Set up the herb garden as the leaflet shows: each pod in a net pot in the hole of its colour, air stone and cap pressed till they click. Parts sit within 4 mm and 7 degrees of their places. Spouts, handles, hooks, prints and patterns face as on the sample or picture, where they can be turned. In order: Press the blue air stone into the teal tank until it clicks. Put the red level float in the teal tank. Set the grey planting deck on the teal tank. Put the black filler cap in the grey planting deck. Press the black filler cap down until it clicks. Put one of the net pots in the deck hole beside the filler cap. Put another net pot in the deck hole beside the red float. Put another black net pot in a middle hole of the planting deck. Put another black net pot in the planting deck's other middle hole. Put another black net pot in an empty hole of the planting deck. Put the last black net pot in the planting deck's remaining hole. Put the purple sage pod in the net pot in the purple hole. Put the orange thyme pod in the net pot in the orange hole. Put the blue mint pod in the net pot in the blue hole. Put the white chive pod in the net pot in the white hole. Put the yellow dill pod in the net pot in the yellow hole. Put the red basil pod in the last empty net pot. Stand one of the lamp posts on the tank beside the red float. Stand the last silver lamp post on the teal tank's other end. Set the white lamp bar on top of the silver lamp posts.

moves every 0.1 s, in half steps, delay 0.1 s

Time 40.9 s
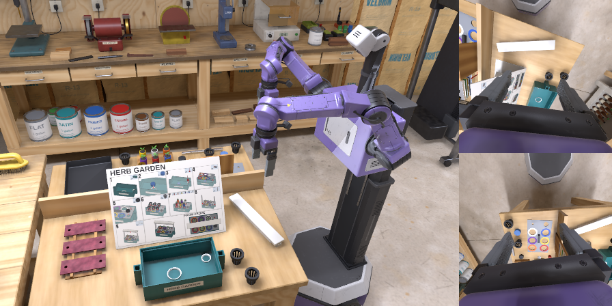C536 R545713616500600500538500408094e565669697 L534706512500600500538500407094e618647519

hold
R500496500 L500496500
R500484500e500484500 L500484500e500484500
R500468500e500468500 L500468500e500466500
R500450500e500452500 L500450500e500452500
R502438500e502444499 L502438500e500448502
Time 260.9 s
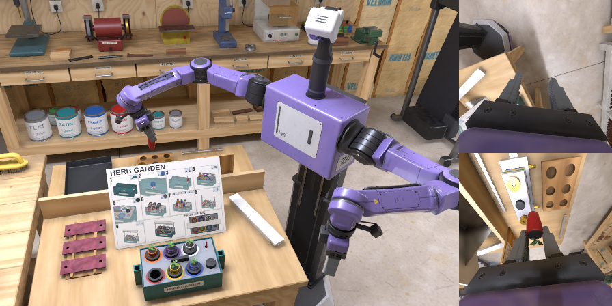C536 R425732589535593510473500596030e473673634 L576713417500600500475500403055e656664443

R506410399499574498500
R505410397499572498500
R505408397500572500500e485480472
R505410397500572500500
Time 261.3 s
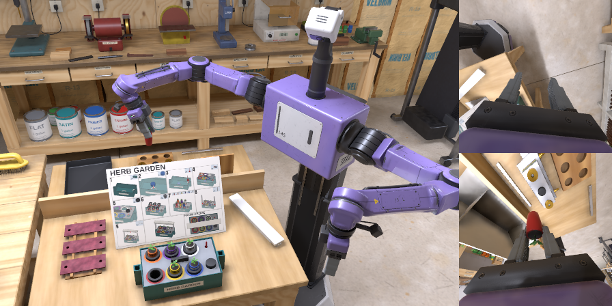C536 R426716571537593493518500598030e470669629 L576713417500600500475500403055e656664443

R504414395500574500500
R503422389499578498500
R504434382499582498500
R502458374500586500500
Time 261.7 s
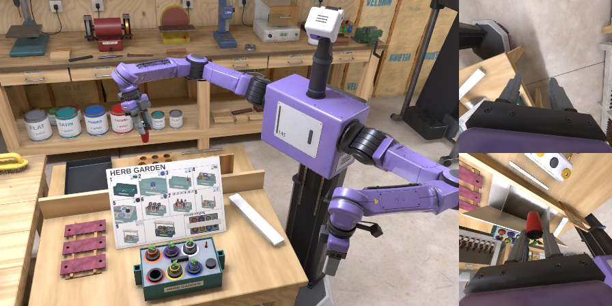C536 R427700552530593478559500580030e468665624 L576713417500600500475500403055e656664443

R502480369500588500500
R502508369498588501500
R501528372498586501500
R500550379498582501500e487494446
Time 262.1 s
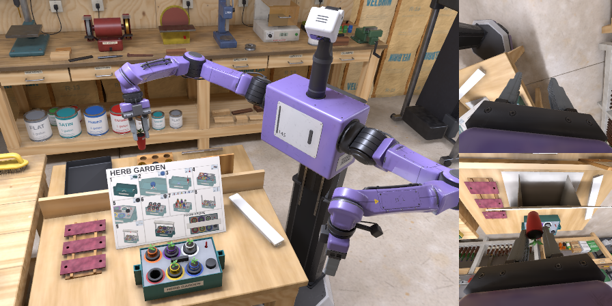C536 R428695529515593466592499539030e465660616 L576713417500600500475500403055e656664443

R501564384498576501500
R501572388499574503500
R500574391499572503500
R501574393499572503500
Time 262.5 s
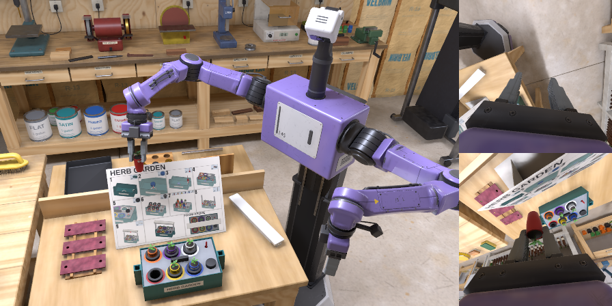C536 R428705508497593463600499491030e463658605 L576713417500600500475500403055e656665443

R501576393498572501500e500496391
R502576394498572501500e507502378
R501578397500572500500e519506367
R501578402501568502500e529516361
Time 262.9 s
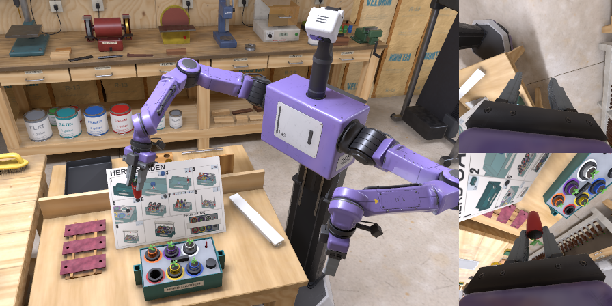C536 R428718489482593468586499449030e463656586 L576713417500600500475500403055e656664443

R503578410501562502500e537532366
R503572435499544503500e531536399
R501562463499526503500e522532440
R499540489
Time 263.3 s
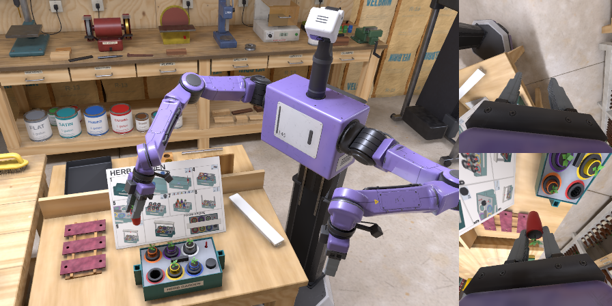C536 R429731472471593478561500421030e469661563 L576713417500600500475500403055e656664443

hold
R497506504
R498502501500500500500
hold
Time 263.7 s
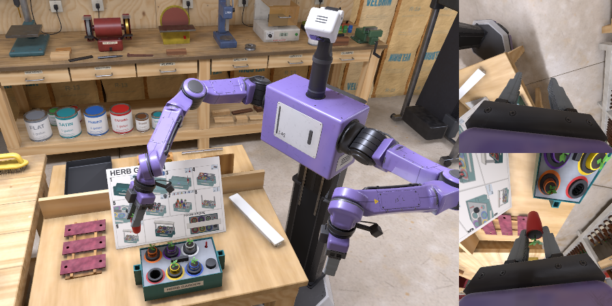C536 R428736471469593479557500418030e470663559 L576713417500600500475500403055e656665443

hold
B500500501
B500500511
B500500529
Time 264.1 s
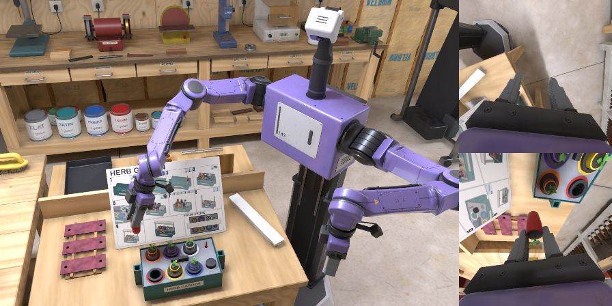C536 R428737470469593479557500418030e470663559 L576713417500600500475500403055e656665443

R504498498 L504500500 B499500546
B499500553
R507498497 B499500549
B500500535
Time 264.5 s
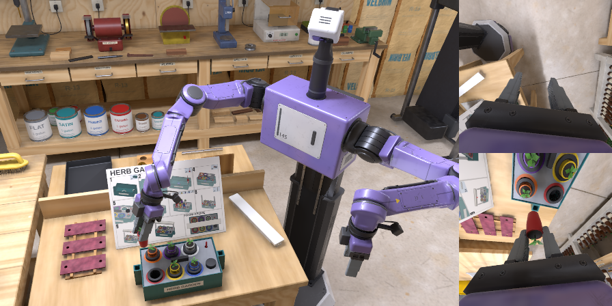C536 R437737456472593476564500423030e471663546 L590713417501600500484500401055e669665452

hold
R489502506 L491498503
R491502505
hold
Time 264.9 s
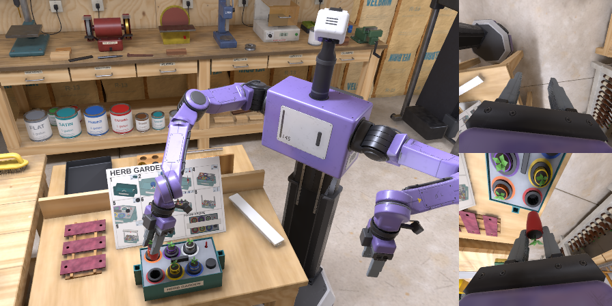C536 R448736443473593474571500429030e472663538 L603713417500600500492500400055e676665457

hold
hold
hold
hold
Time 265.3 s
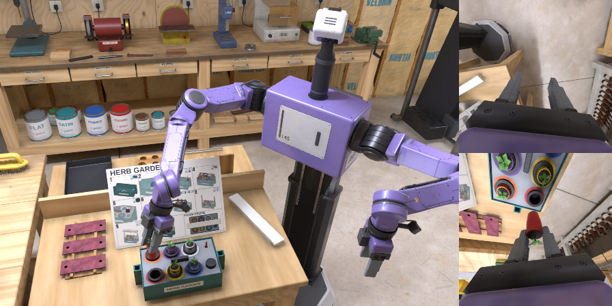C536 R447736444473593474570500429030e472663539 L602713417500600500492500400055e675665457

R498504501
R503516497
R508530491500498500500
R508536491
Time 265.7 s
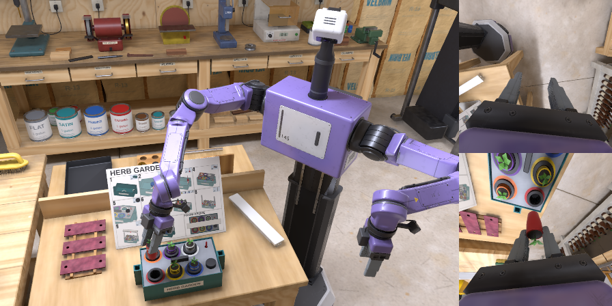C536 R447737444474593474570500429030e472663539 L602713417500600500492500400055e675665457

R504534494
R501524497
R500514500
hold
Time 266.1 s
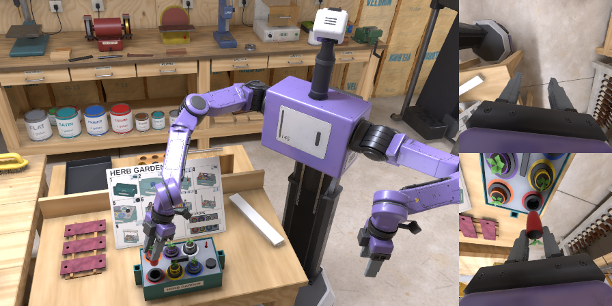C536 R448743443474593474571500429030e473667537 L602713417500600500492500400055e675665457

hold
hold
R502522499
R502544499
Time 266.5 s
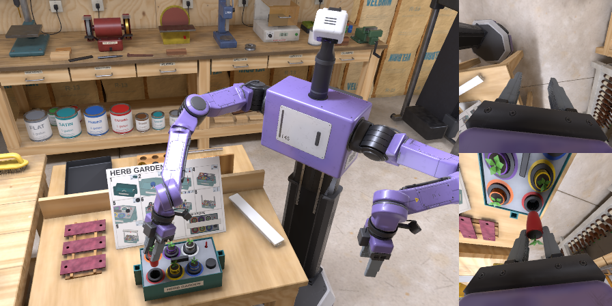C536 R448744443474593473571500430030e474667537 L602713417500600500492500400055e675665457

R503564501
R500566500e506540492
R500560500
R502550499
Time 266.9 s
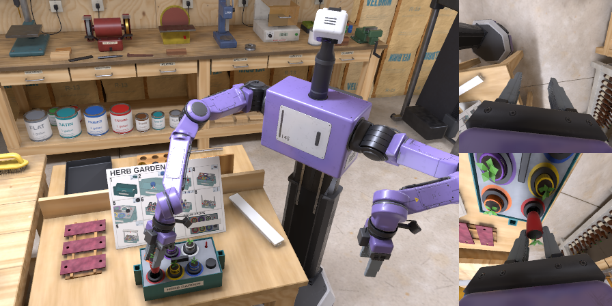C536 R448753443474593474571500430030e475672535 L602713417500600500492500400055e675665457

R501544502
R501540502
R501536502
R500528500
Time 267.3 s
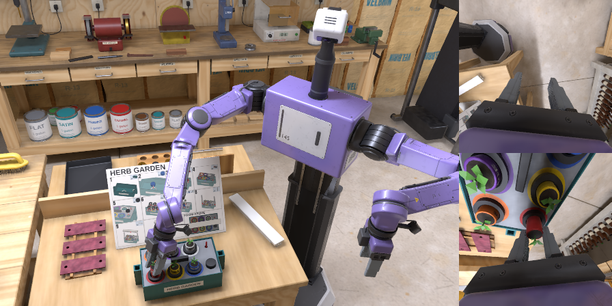C536 R448762443474593474571500429030e476677533 L602713417500600500492500400055e675664457

R500518500
hold
hold
hold
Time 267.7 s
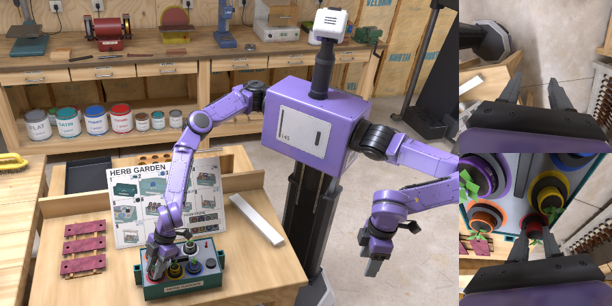C536 R448766443474593473571500429030e477680532 L602713417500600500492500400055e675664457

R500502500500498500513
hold
hold
hold
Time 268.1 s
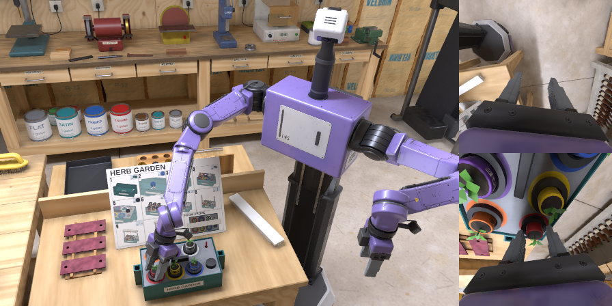C536 R448766443474593473572500430043e477680532 L602713417500600500492500400055e675664457

R500496500
R500474500
R498448501500502500500
R496418506500504500500e481448519
R493402517502508499500e476440529
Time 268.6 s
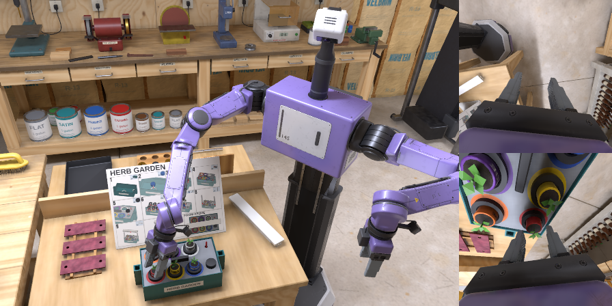C536 R448762443474593473571500430043e476677533 L602713417500600500492500400055e675664457

R480396542503520497500e468434542
R468398568506532494463
R457404586508540491500
R455406591507544489500
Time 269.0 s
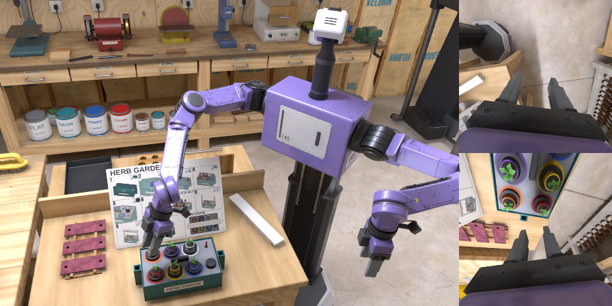C536 R444743451472594479561500421017e471665540 L602713417500600500492500400055e675665457

R455406593507546489500
R456406595505546490500e479446568
R455410597505546490500
R453414600504546488500
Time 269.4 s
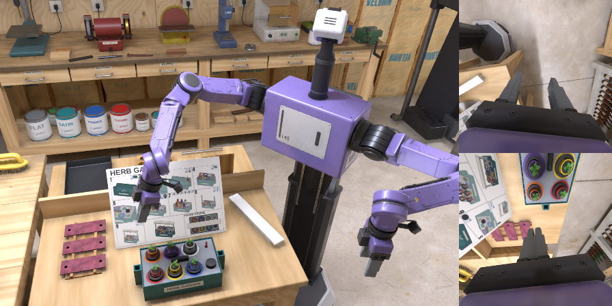C536 R436726467474596489537499407002e467654552 L602713417500600500492500400055e675665457

R450422603504546488500
R448432608504548488500e488472571
R445444613504548488500e489482573
R445454618502548487500e488488578
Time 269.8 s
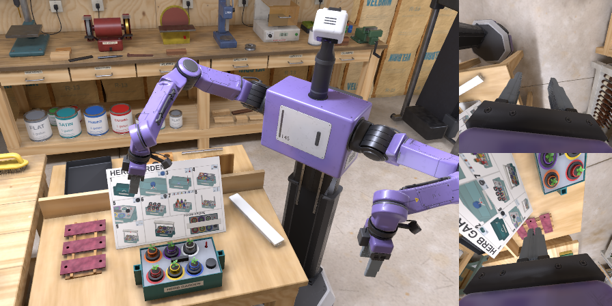C536 R427712486478598497510499400002e464646565 L602713417500600500492500400055e675665457

R443466620500548487500e491494579
R442476623500548487500e491502579
R440488623501548489500e492512577
R440496623499546490500e493514574
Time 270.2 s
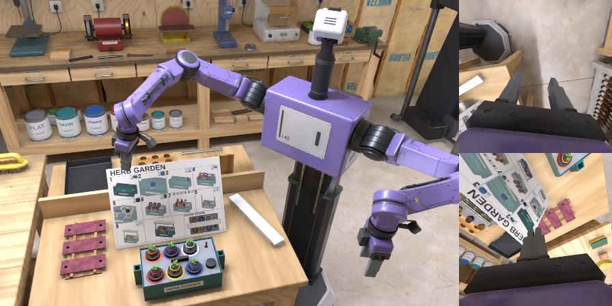C536 R417706507486599502481499402002e462645579 L602713417500600500492500400055e675665457

R438502624499546490500e496518571
R440506623496546489500e498522568
R441516621496550489500e497530560
R444532616494552489500
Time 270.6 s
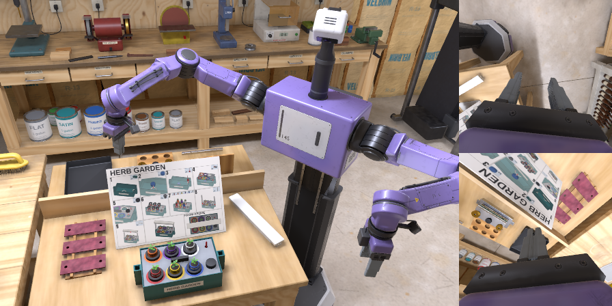C536 R407707529493600503454499411002e461648592 L602713417500600500492500400055e675665457

R450558603494556489500
R459582585492558490500
R472608560490558491500
R482622535491554492500
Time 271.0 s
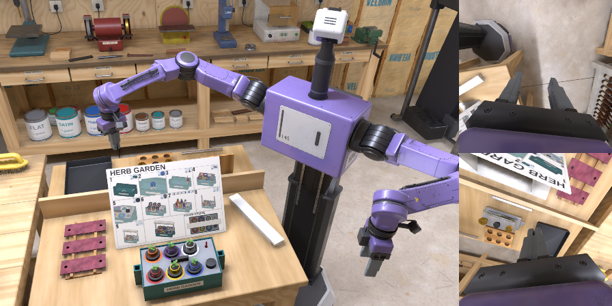C536 R398718546501600499426500432002e461655601 L602713418500600500492500400055e675665457

R492630515492550494500e492540503
R497632503490546495500e489540491
R500632500491542497500e490540489
R499626498491538499500
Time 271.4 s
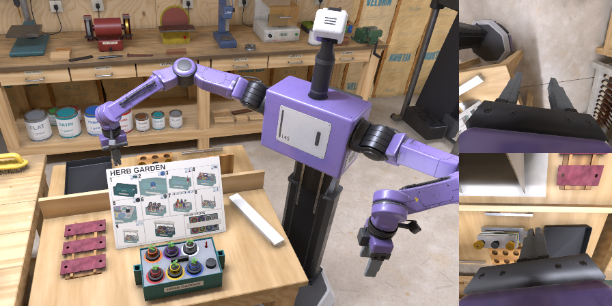C536 R397741549504600493409501458002e459662602 L602713417500600500492500400055e675665457

R501604497494526500500
R501576497496514499500
R501542496
R499520498
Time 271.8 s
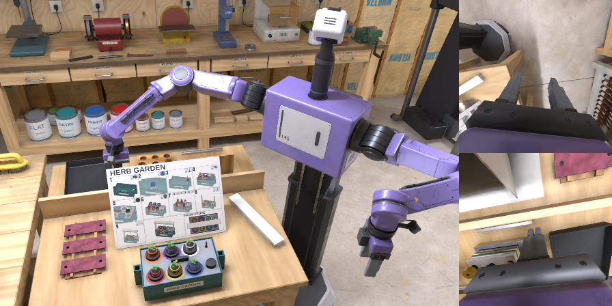C536 R396758549504599489404501472002e457667598 L602713417500600500492500400055e675665457

hold
hold
hold
R497520499
R496544499
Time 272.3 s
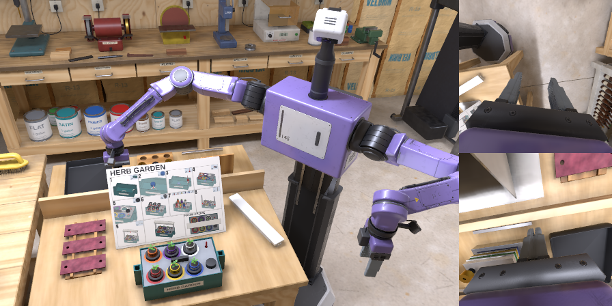C536 R396760549504599488404500472002e457668597 L602713417500600500492500400055e675665457

R495564497501502502500
R493570498
R495566497
R496562501
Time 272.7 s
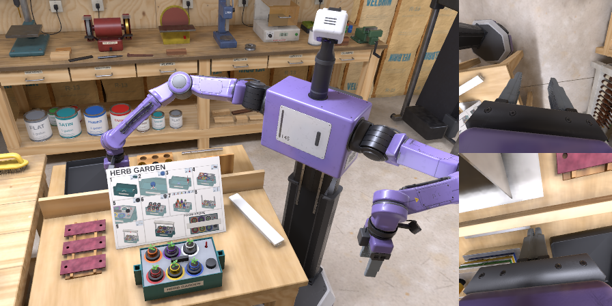C536 R396769548503599489404500473002e456672592 L602713417500600500492500400055e675665457

R498556501
R500552500
R501552502
R503550501
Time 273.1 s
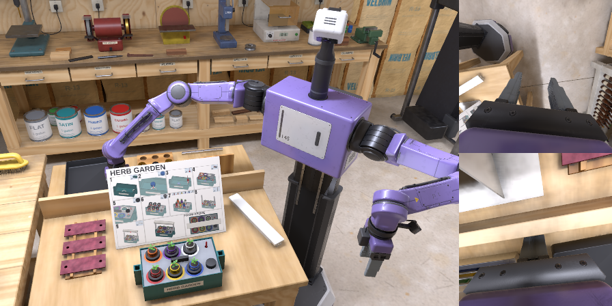C536 R395780548503599489404500473002e456679586 L602713417500600500492500400055e675665457

R509536503
R518520504
R528506508e499484530
R535502511
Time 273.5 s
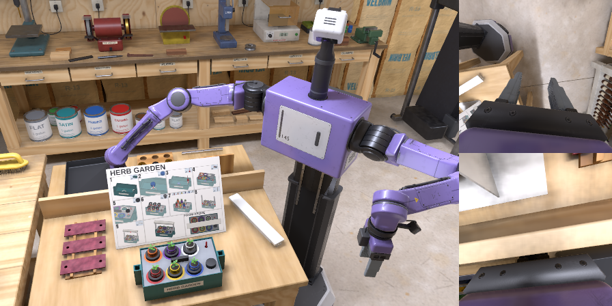C536 R397787549503599489404500473002e456683584 L602713417500600500492500400055e675665457

R544500513
R551500513
R556498515
R558498514
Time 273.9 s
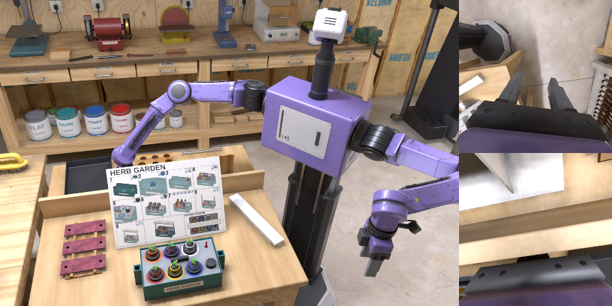C536 R404787551502599489404499473002e456678591 L602713417500600500492500400055e675665457

R558498516
R558500514499500498500
R558500514e511488547
R556500515
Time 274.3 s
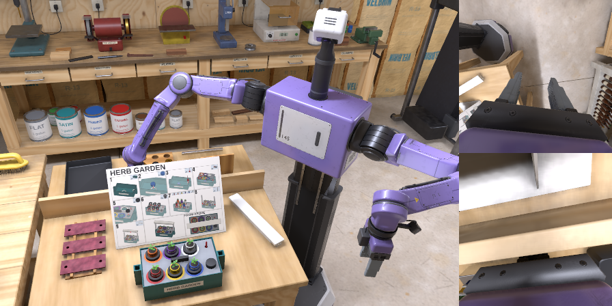C536 R413787553502599489404499473002e457673599 L602713417500600500492500400055e675665457

R553500514
R546500512
R530500507
R514500504
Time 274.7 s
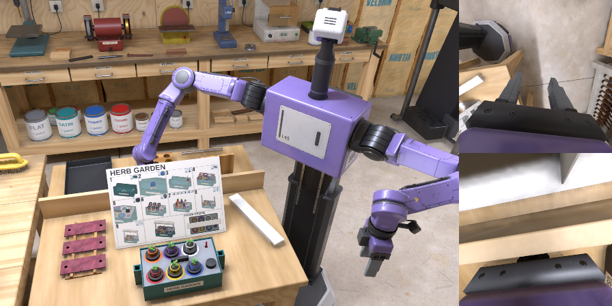C536 R423787556503599488404500473002e459672606 L602713417500600500492500400055e675665457

hold
hold
R500500500
R500496500
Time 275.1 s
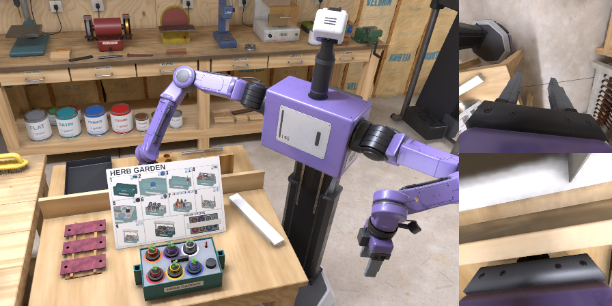C536 R425787557503599488404500473002e460672608 L602713417500600500492500400055e675665457

R498476501
R497452499
R496426499e534526575
R497410497e549568595
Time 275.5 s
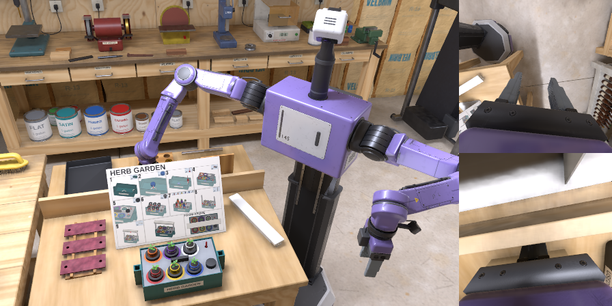C536 R425784557503599488404500473002e461671611 L602713417500600500492500400055e675665457

R497402497e558594590
R496400501500496500500e551586563
R503410516492478496500
R513424534485456492540
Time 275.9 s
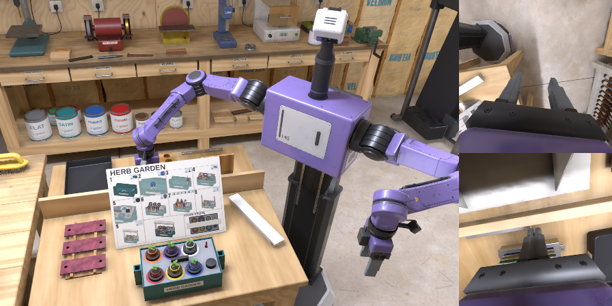C536 R424767556503599488404500473002e470685626 L602713418500600500492500400055e675665457

R525446549479438488540
R530462559476428485521e546548529
R534472563477424482500e532530519
R536474564478422478500e518514511
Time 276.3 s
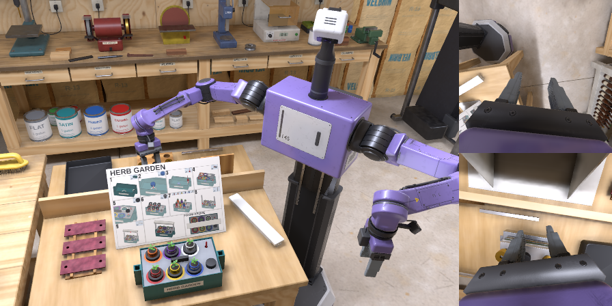C536 R428756563514597479417500444044e479696633 L602713417500600500492500400055e675665457

R538474563481422475500e504494505
R539472565485422473500e492482501
R537472568489422472500e482470496
R536470570490420470500e477460493
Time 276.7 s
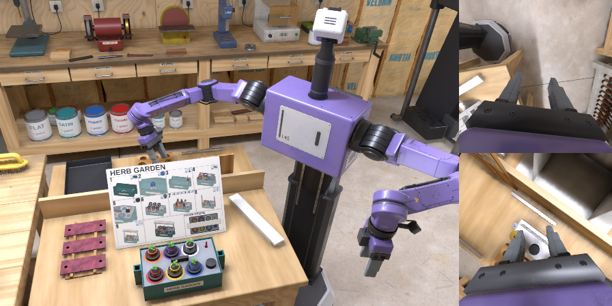C536 R434751574537591480452500412044e482697635 L602713417500600500492500400055e675665457

R535470573494420468500e471454489
R534472575497422467500e471448489
R531474574502424468500e473440488
R530482570505428471500e475440487
